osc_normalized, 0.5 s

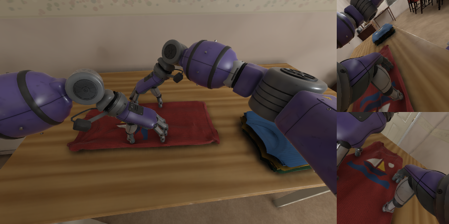R 603 31 24, 0 1 -100, 2 100 1, 80, tips 15 0 125, 21 95 125, 4 94 125, -12 95 122. L 445 33 24, 0 -2 -100, 2 100 -2, 80, tips 15 1 125, 21 -94 126, 4 -94 125, -13 -95 122. Base. Head -6 45. Camera 206 -9 377, 70 -7 -71, -11 -99 0

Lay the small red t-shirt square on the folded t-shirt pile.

[-0.001, 0.001, -0.038, 0.000, 0.000, 0.000, -0.67, 0.000, 0.000, 0.000, 0.000, 0.000, 0.000, 0.000, 0.000, 0.000, 0.000, 0.000, 0.000, 0.001, 0.000, -0.042, 0.000, 0.000, 0.000, -0.67, 0.000, 0.000, 0.000, 0.000, 0.000, 0.000, 0.000, 0.000, 0.000, 0.000, 0.000, 0.000, 0.000, 0.000, 0.000, 0.000, 0.000]
